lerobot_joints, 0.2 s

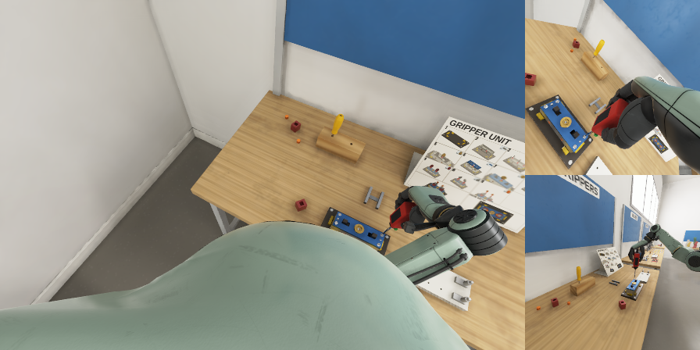R joints 53 13 110 30 -99 -45, 467 -322 233, 1 -1 -100, 100 6 1, 35, tips 18 27 148, 31 80 150, 8 82 150, -13 52 67. Torso joints 828. Base. Camera 96 15 942, 49 12 -86, 24 -97 0
{"j1.pos": 52.7, "j2.pos": 13.1, "j3.pos": 110.5, "j4.pos": 30.3, "j5.pos": -98.7, "j6.pos": -45.0, "grip.pos": 31, "thumb_x.pos": 18.4, "thumb_y.pos": 26.6, "thumb_z.pos": 148.3, "index_x.pos": 31.1, "index_y.pos": 80.5, "index_z.pos": 150.3, "middle_x.pos": 7.8, "middle_y.pos": 81.7, "middle_z.pos": 149.8, "ring_x.pos": -13.4, "ring_y.pos": 51.5, "ring_z.pos": 67.2, "t1.pos": 827.7, "forward.pos": 0.0, "left.pos": 0.0, "turn_left.pos": 0.0}

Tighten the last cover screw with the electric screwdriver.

{"j1.pos": 50.6, "j2.pos": 12.1, "j3.pos": 116.0, "j4.pos": 28.0, "j5.pos": -100.3, "j6.pos": -38.8, "grip.pos": 18, "thumb_x.pos": 23.2, "thumb_y.pos": 65.5, "thumb_z.pos": 135.4, "index_x.pos": 28.7, "index_y.pos": 59.7, "index_z.pos": 143.3, "middle_x.pos": 7.0, "middle_y.pos": 63.4, "middle_z.pos": 142.3, "ring_x.pos": -13.3, "ring_y.pos": 50.6, "ring_z.pos": 67.8, "t1.pos": 827.8, "forward.pos": -0.1, "left.pos": 0.0, "turn_left.pos": 0.0}
